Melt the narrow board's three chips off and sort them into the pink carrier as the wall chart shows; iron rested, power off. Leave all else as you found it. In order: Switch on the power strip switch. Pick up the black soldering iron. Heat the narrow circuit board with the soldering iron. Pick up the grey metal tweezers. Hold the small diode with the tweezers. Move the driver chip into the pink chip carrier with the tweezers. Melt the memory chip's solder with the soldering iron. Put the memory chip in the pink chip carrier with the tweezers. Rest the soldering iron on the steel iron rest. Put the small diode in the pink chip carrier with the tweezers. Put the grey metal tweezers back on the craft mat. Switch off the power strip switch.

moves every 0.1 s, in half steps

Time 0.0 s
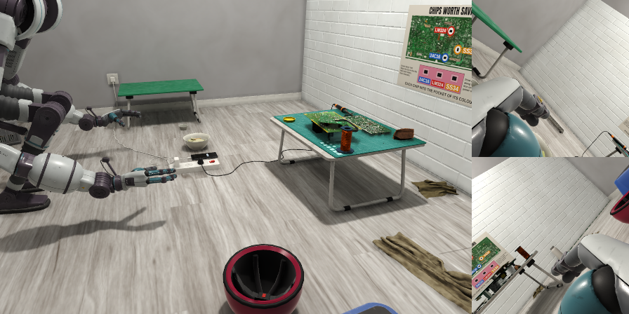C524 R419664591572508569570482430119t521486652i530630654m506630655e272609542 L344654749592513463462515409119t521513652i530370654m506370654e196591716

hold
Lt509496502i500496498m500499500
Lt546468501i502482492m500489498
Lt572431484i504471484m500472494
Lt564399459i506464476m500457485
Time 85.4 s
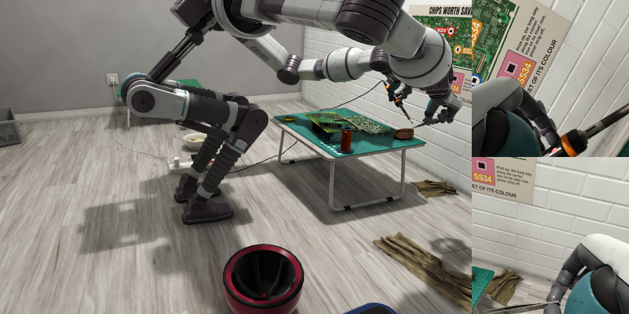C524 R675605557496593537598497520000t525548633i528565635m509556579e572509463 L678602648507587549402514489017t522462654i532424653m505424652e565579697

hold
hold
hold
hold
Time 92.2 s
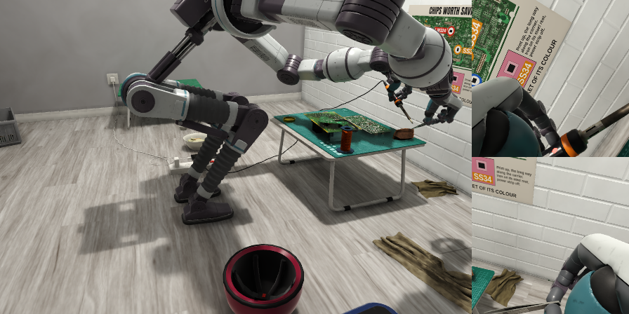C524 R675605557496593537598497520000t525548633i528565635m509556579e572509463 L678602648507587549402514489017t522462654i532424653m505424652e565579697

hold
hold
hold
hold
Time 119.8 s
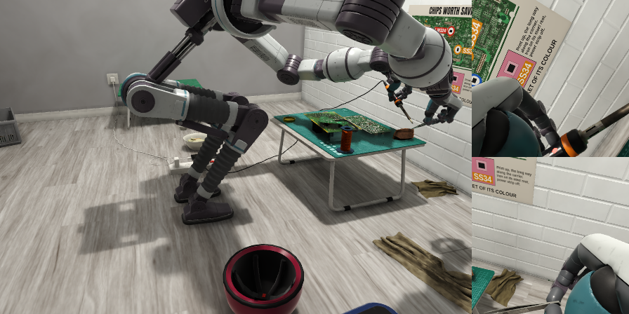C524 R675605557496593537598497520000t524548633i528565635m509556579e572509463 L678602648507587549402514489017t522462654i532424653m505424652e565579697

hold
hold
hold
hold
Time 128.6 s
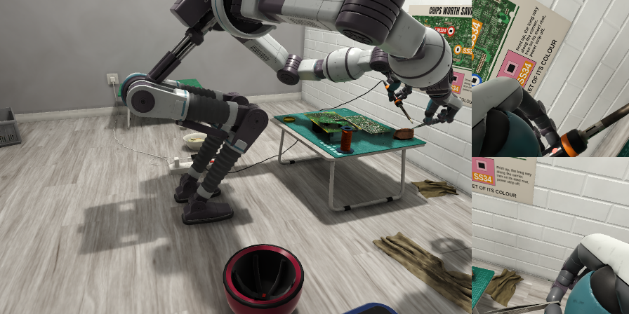C524 R675605557496593537598497520000t524548633i528565635m509556579e572509463 L678602648507587549402514489017t522462654i532424653m505424652e565579697

hold
hold
hold
hold
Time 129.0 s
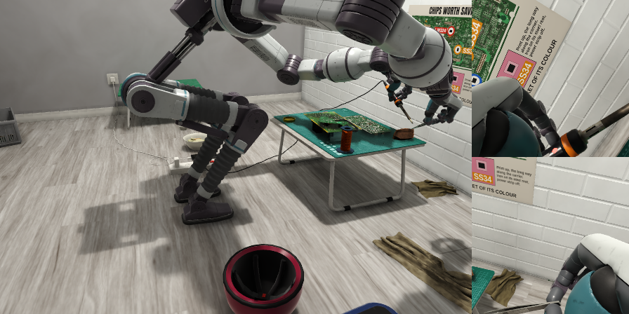C524 R675605557496593537598497520000t524548633i528565635m509556579e572509463 L678602648507587549402514489017t522462654i532424653m505424652e565579697

hold
hold
hold
hold
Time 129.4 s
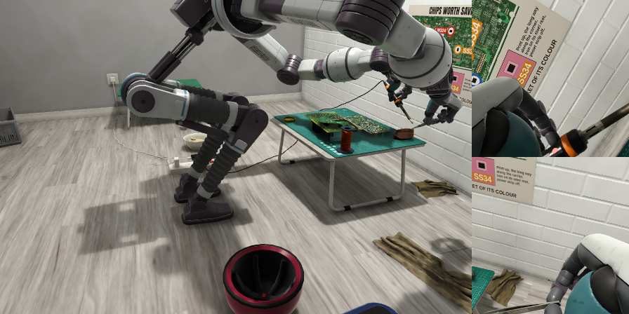C524 R675605557496593537598497520000t524548633i528565635m509556579e572509463 L678602648507587549402514489017t522462654i532424653m505424652e565579697

hold
hold
hold
hold
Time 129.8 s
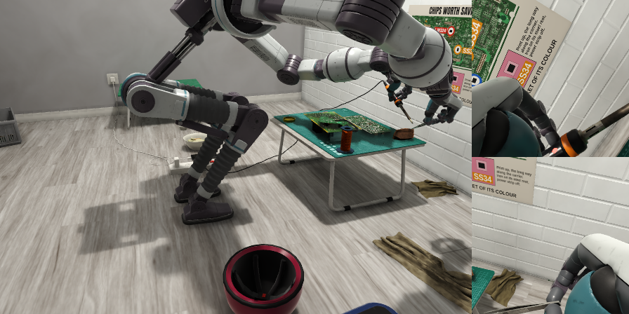C524 R675605557496593537598497520000t524548633i528565635m509556579e572509463 L678602648507587549402514489017t522462654i532424653m505424652e565579697

hold
hold
hold
hold
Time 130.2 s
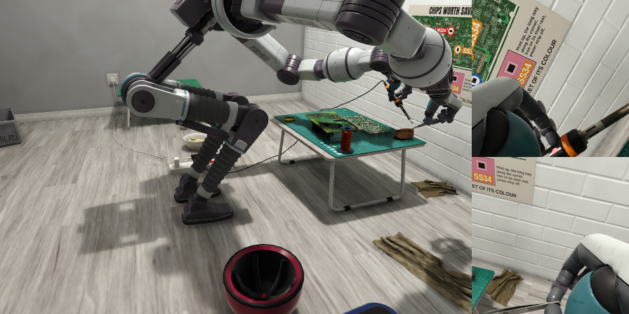C524 R675605557496593537598497520000t524548633i528565635m509556579e572509463 L678602648507587549402514489017t522462654i532424653m505424652e565579697

hold
hold
hold
hold
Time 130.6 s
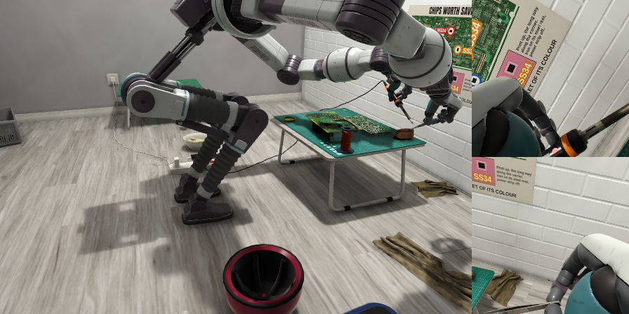C524 R675605557496593537598497520000t524548633i528565635m509556579e572509463 L678602648507587549402514489017t522462654i532424653m505424652e565579697

hold
Rt503507497i502492495
hold
hold
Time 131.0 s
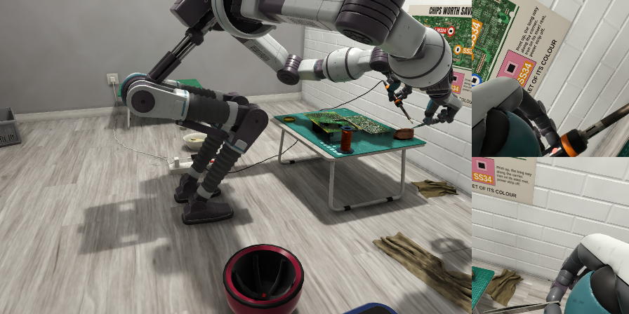C524 R675605557496593537598497520000t525548633i528565635m509556579e572509463 L678602648507587549402514489017t522462654i532424653m505424652e565579697

hold
hold
hold
hold
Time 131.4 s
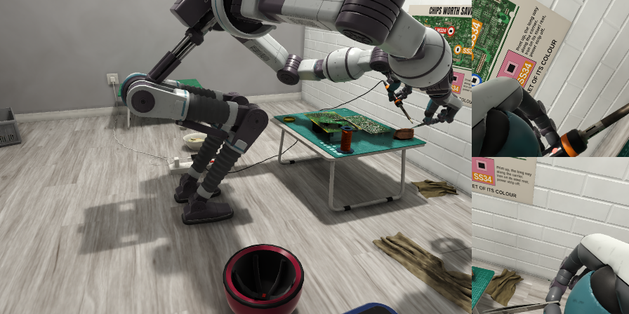C524 R675605557496593537598497520000t526548633i529565635m509556579e572509463 L678602648507587549402514489017t522462654i532424653m505424652e565579697

hold
hold
hold
hold
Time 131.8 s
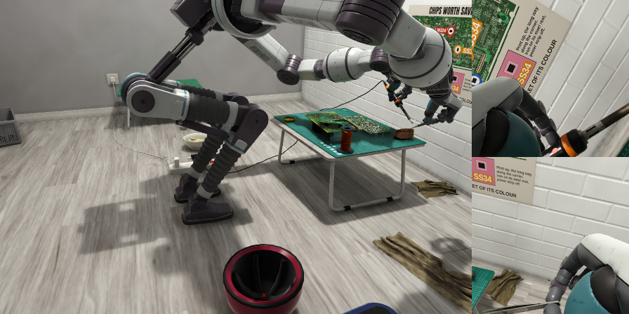C524 R675605557496593537598497520000t526548633i529565635m509556579e572509463 L678602648507587549402514489017t522462654i532424653m505424652e565579697

hold
hold
hold
hold
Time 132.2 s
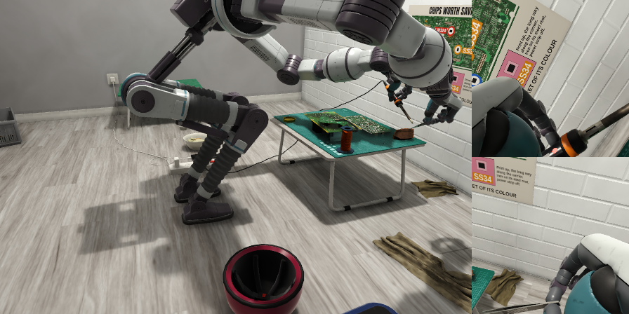C524 R675605557496593537598497520000t526548633i529565635m509556579e572509463 L678602648507587549402514489017t522462654i532424653m505424652e565579697

hold
hold
hold
hold
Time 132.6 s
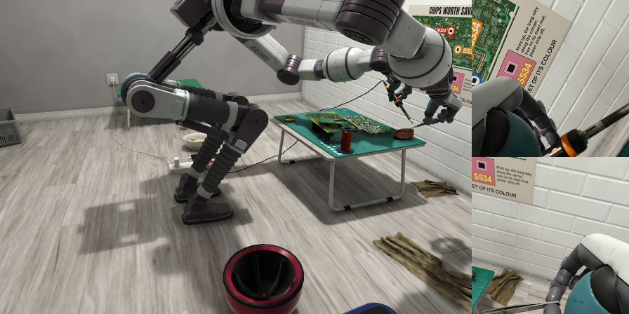C524 R675605557496593537598497520000t526548633i529565635m509556579e572509463 L678602648507587549402514489017t522462654i532424653m505424652e565579697

hold
hold
hold
hold
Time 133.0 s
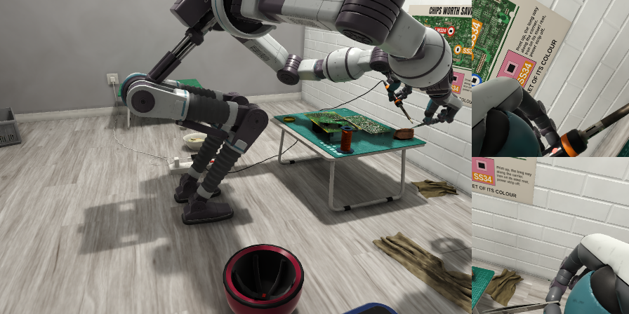C524 R675605557496593537598497520000t526548633i529565635m509556579e572509463 L678602648507587549402514489017t522462654i532424653m505424652e565579697

hold
hold
hold
hold
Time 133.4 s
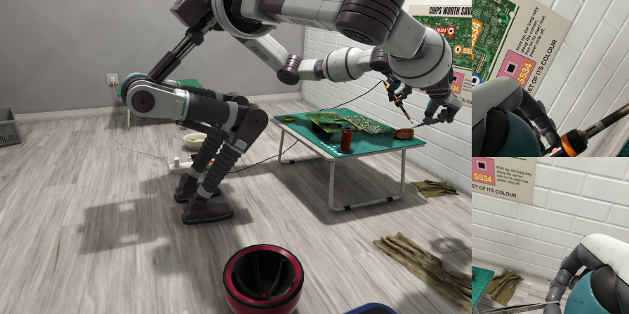C524 R675605557496593537598497520000t526548633i529565635m509556579e572509463 L678602648507587549402514489017t522462654i532424653m505424652e565579697

hold
hold
hold
hold
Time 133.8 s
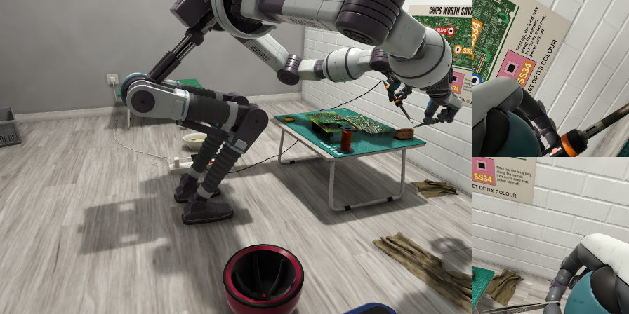C524 R675605557496593537598497520000t526548633i529565635m509556579e572509463 L678602648507587549402514489017t522462654i532424653m505424652e565579697

hold
hold
hold
hold
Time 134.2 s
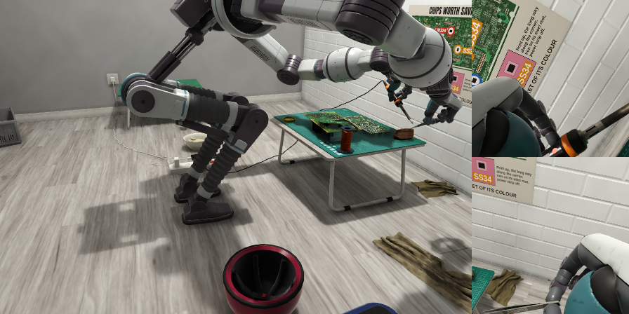C524 R675605557496593537598497520000t526548633i529565635m509556579e572509463 L678602648507587549402514489017t522462654i532424653m505424652e565579697

hold
hold
hold
hold
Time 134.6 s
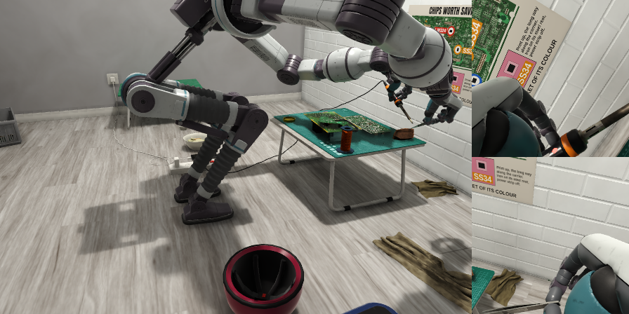C524 R675605557496593537598497520000t526548633i529565635m509556579e572509463 L678602648507587549402514489017t522462654i532424653m505424652e565579697

hold
hold
hold
hold
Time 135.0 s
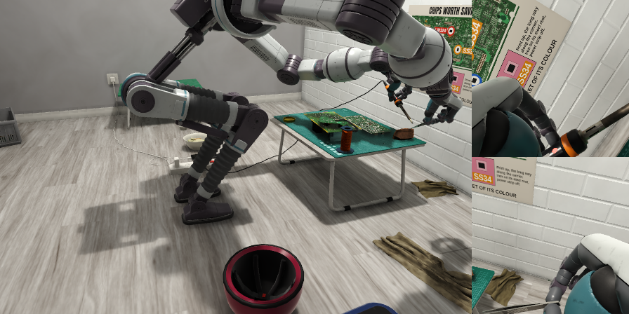C524 R675605557496593537598497520000t526548633i529565635m509556579e572509463 L678602648507587549402514489017t522462654i532424653m505424652e565579697

hold
hold
hold
hold
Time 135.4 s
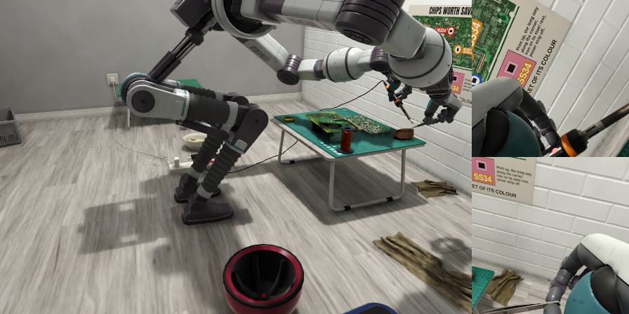C524 R675605557496593537598497520000t526548633i529565635m509556579e572509463 L678602648507587549402514489017t522462654i532424653m505424652e565579697

hold
hold
hold
hold
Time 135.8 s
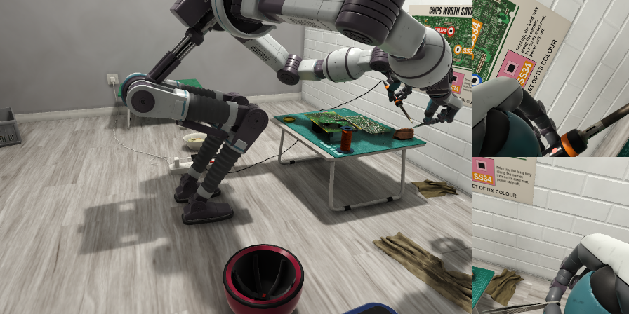C524 R675605557496593537598497520000t526548633i529565635m509556579e572509463 L678602648507587549402514489017t522462654i532424653m505424652e565579697

hold
Ri501493496
hold
hold
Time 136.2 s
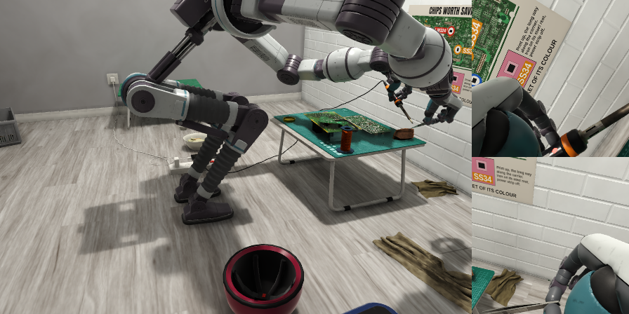C524 R675605557496593537598497520000t526548633i529565635m509556579e572509463 L678602648507587549402514489017t522462654i532424653m505424652e565579697

hold
hold
hold
hold
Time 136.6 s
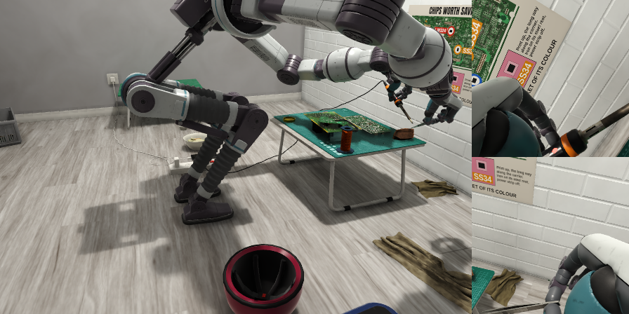C524 R675605557496593537598497520000t526548633i529565635m509556579e572509463 L678602648507587549402514489017t522462654i532424653m505424652e565579697

hold
hold
hold
hold
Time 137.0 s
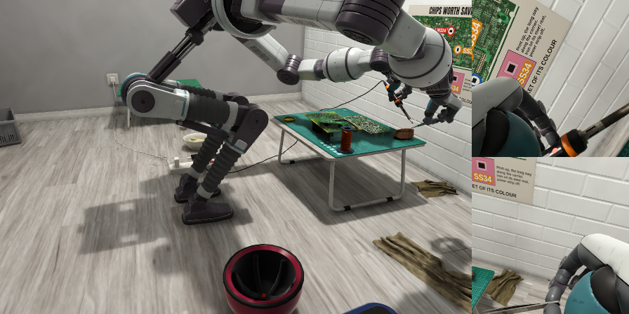C524 R675605557496593537598497520000t526548633i529565635m509556579e572509463 L678602648507587549402514489017t522462654i532424653m505424652e565579697

hold
hold
hold
hold
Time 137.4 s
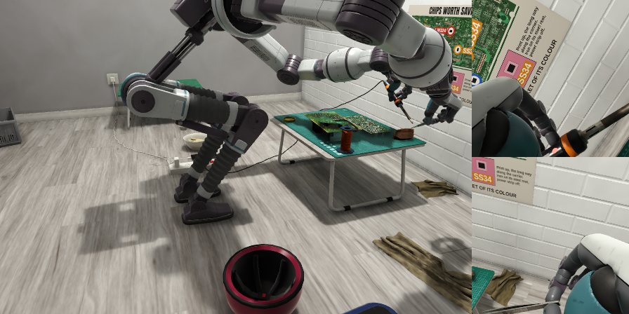C524 R675605557496593537598497520000t526548633i529565635m509556579e572509463 L678602648507587549402514489017t522462654i532424653m505424652e565579697

hold
hold
hold
hold
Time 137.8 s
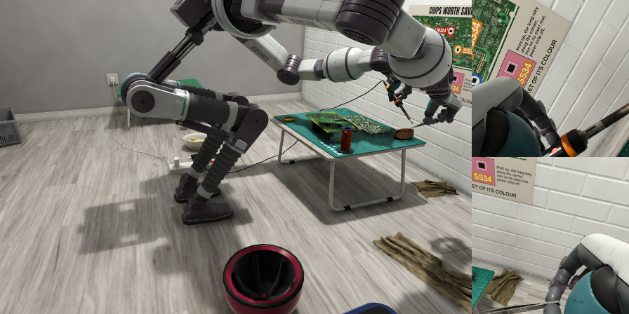C524 R675605557496593537598497520000t526548633i529565635m509556579e572509463 L678602648507587549402514489017t522462654i532424653m505424652e565579697

hold
hold
hold
hold
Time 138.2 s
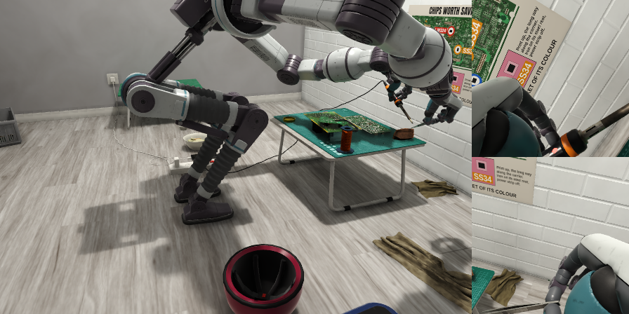C524 R675605557496593537598497520000t526548633i529565635m509556579e572509463 L678602648507587549402514489017t522462654i532424653m505424652e565579697

hold
hold
hold
hold
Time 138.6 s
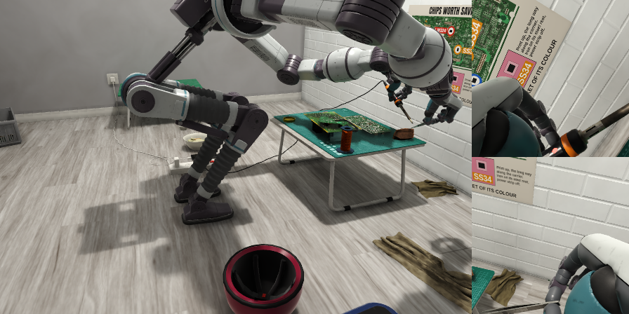C524 R675605557496593537598497520000t526548633i529565635m509556579e572509463 L678602648507587549402514489017t522462654i532424653m505424652e565579697

hold
hold
hold
hold
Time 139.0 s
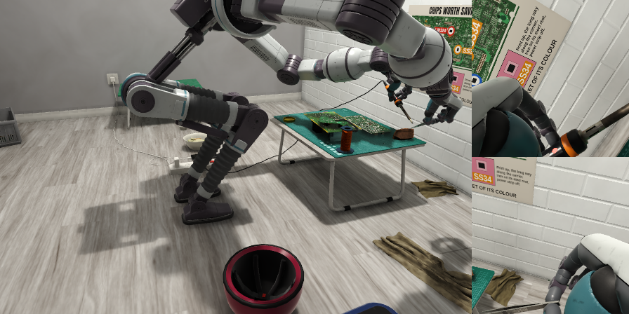C524 R675605557496593537598497520000t526548633i529565635m509556579e572509463 L678602648507587549402514489017t522462654i532424653m505424652e565579697

hold
hold
hold
hold
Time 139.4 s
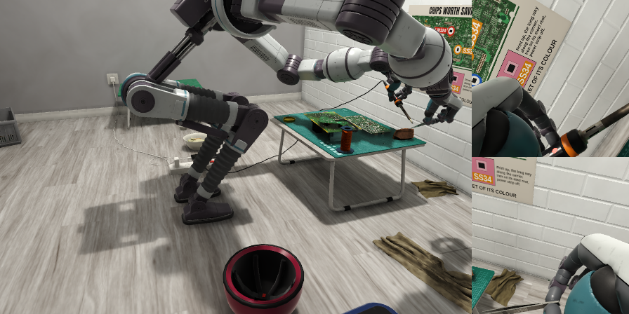C524 R675605557496593537598497520000t526548633i529565635m509556579e572509463 L678602648507587549402514489017t522462654i532424653m505424652e565579697

hold
hold
hold
hold
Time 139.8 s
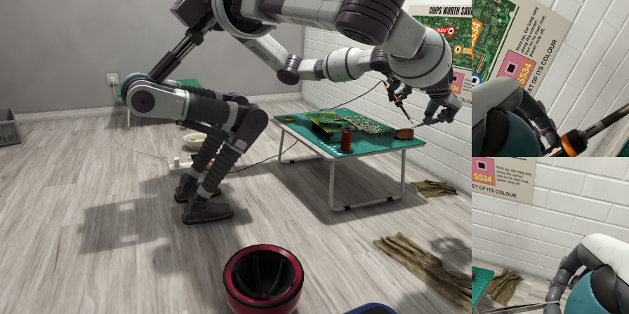C524 R675605557496593537598497520000t526548633i529565635m509556579e572509463 L678602648507587549402514489017t522462654i532424653m505424652e565579697

hold
hold
hold
hold
